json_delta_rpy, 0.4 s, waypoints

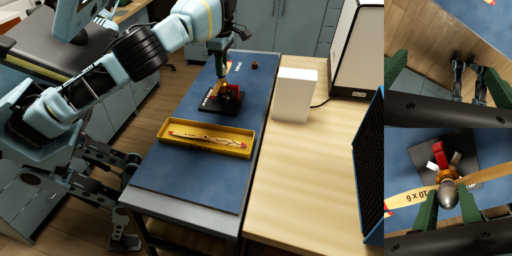R 579 2 150, 0 0 -100, -44 -90 0, 29. L 481 298 273, 0 0 -100, 0 -100 0, 110. Base. Camera 502 -754 577, -4 74 -67, 100 -2 -9

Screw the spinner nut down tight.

{"right": {"position": {"x": 0.5, "y": 0.9, "z": 0.0}, "rotation": {"roll": 0.5, "pitch": 0.1, "yaw": -55.4}, "grip": 0.00}, "left": {"position": {"x": 0.1, "y": 0.2, "z": -0.2}}}
